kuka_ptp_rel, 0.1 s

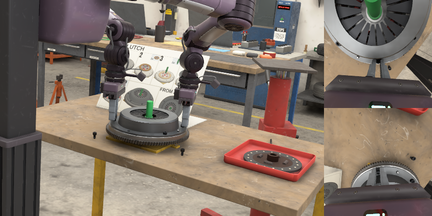R joints 76 42 -102 91 -69 -11 26, 471 -205 873, 0 0 -100, -92 -38 0, 10. L joints 87 9 -120 103 -60 -10 -66, 347 5 871, 0 0 -100, -93 -38 0, 12. Torso joints 823. Base. Camera -868 -918 1296, 83 50 -24, 53 -84 9

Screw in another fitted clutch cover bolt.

R: PTP_REL {A1 -0.74, A2 0.52, A3 1.78, A4 0.73, A5 -1.22, A6 -0.71, A7 10.64}
R: GRIP(20.3)
L: PTP_REL {A1 2.75, A2 -1.26, A3 -2.13, A4 0.79, A5 2.31, A6 1.92, A7 -8.46}
L: GRIP(21.6)
SET_torso({t1 -4.5})
